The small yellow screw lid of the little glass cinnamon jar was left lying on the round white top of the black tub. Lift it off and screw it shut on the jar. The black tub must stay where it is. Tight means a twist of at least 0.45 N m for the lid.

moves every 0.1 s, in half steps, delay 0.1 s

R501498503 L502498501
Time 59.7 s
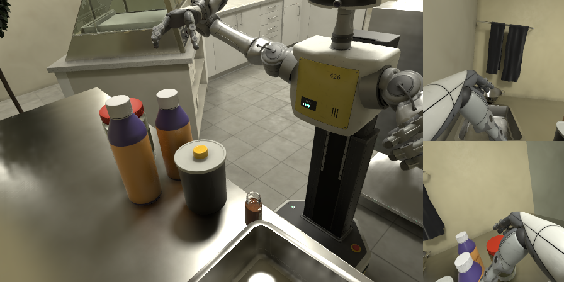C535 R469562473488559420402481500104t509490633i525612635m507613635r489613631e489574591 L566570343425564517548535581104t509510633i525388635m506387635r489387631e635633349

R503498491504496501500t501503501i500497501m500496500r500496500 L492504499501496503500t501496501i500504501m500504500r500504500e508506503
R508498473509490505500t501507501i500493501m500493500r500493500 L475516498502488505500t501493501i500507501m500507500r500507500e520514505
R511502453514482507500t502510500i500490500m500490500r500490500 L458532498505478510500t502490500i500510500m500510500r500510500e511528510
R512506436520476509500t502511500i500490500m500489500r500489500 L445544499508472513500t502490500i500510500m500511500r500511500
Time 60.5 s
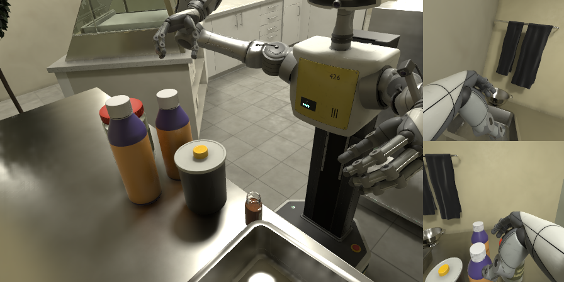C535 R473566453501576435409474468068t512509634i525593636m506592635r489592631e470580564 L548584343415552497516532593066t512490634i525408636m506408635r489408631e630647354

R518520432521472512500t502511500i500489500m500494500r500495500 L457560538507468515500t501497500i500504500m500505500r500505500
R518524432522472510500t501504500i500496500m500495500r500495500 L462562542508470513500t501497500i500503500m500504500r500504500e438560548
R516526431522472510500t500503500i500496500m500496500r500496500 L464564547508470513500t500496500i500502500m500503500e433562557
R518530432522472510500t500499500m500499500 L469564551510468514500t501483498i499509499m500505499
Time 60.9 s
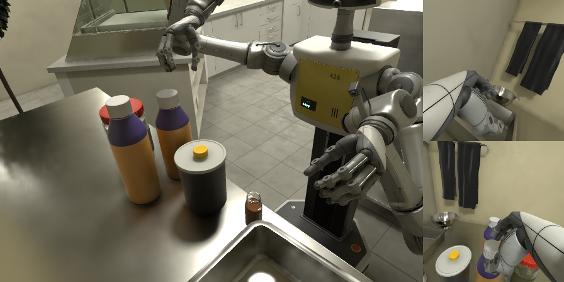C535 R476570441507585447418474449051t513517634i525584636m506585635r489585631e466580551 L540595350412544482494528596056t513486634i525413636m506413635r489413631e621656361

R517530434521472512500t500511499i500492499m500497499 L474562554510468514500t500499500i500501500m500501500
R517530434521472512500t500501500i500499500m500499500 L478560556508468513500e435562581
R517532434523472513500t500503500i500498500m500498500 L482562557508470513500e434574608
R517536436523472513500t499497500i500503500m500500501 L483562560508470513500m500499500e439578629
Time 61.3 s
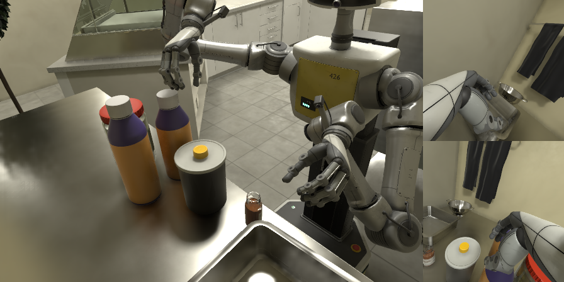C535 R479578427509593464432479429043t514522634i525580635m506582635r489583631e463581534 L535608360414536464470521593050t513482634i525415636m506415635r489414631e608669374

R517538436522472510500 L485562560508468513500e454566622
R517538436522472510500 L487562561508468513500e470548602
R517540436521472512500 L487562559508468513500e483536583
R516542438521472512500 L490562558510468514500e486528576
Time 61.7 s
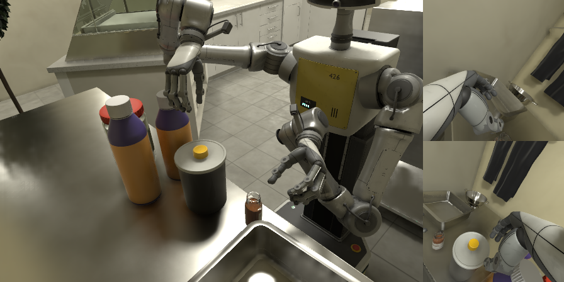C535 R482586414507598482450488414046t514520634i525582635m506582636r489583631e463581518 L531621372421530447448512585053t513484634i525415636m506414635r489414631e598682398

R515546440521472512500 L490566558510470514500e491530590
R512552443522472510500 L489568555509472512500e496532605
R507552450516480508500 L483562543506480506500e506526583
R503550461 L479554522e513516541
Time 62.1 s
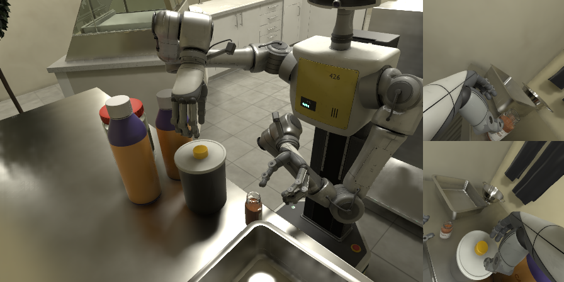C535 R484597402501600499469499405046t514520634i525582635m506582636r489583631e466583503 L529634384431526433431501572053t513484634i525415636m506414635r489414631e596689417

R502536477 L485536505
R501518490 L496518501
L500502500
hold
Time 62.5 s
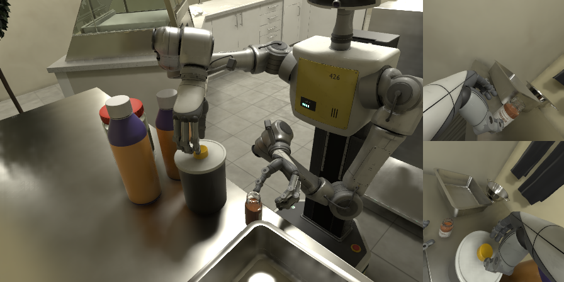C535 R484603398500600500471500404046t514520634i525582635m506582636r489583631e467586498 L526641385432526432429500571053t513484634i525415636m506414635r489414631e598691423

hold
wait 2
R504496501 L504496499
hold
hold
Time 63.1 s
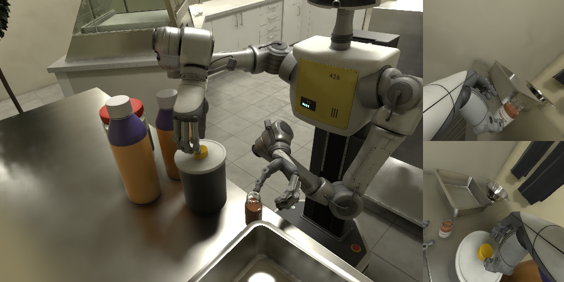C535 R484603398500600500470500404046t514520634i525582635m506582636r489583631e467586498 L526640385432526432429500571053t513484634i525415636m506414635r489414631e598691423

hold
R504500501 L499498497
R502510501 L486502486
R502522501 L469506474
